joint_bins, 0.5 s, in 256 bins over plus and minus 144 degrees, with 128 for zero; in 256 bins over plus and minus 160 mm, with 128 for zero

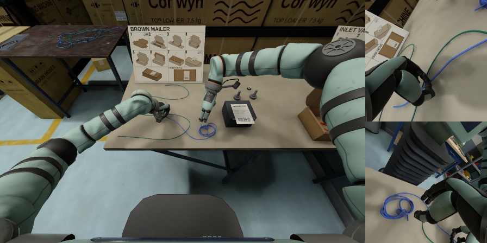R joints 100 37 -111 70 -57 92 33, 466 -101 968, 0 -1 -100, -87 50 0, 26, tips 12 20 104, 18 58 105, 3 59 105. L joints 47 36 -46 94 62 -74 43, 532 88 887, 0 0 -100, -84 54 0, 0, tips 15 -31 91, 16 -43 92, 5 -38 54. Torso joints 291. Base. Head 0 49. Camera 112 0 1411, 60 0 -80, 0 -100 0

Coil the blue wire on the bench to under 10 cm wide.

128 128 128 128 128 128 128 82 128 128 128 128 128 128 128 128 128 128 128 128 128 128 128 128 47 126 142 131 125 110 131 128 128 133 128 128 128 128 128 128
